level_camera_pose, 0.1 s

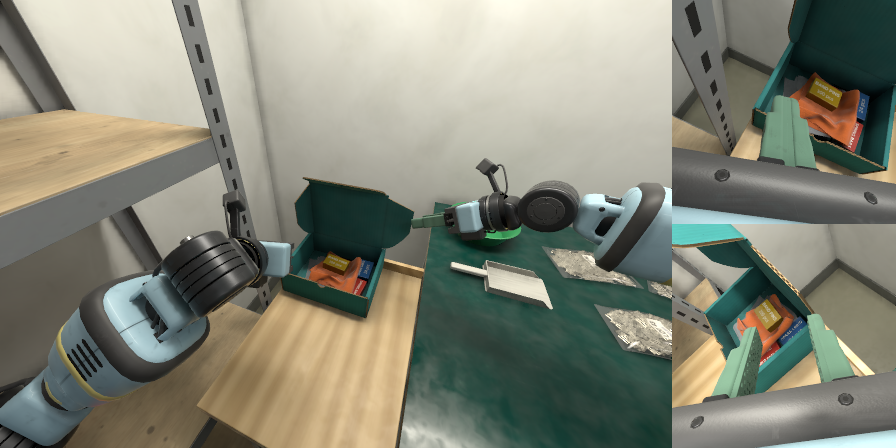R 191 309 434, -66 52 54, 72 26 64, 41. L -117 318 356, 10 56 82, 99 0 -12, 0. Base. Head -8 36. Camera 524, 0 59 81, 100 0 0
R548577358434552554572526564041 L471580339510556582599500488000 B500500500 E500500

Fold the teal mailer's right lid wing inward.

R549578361430553547564518575037
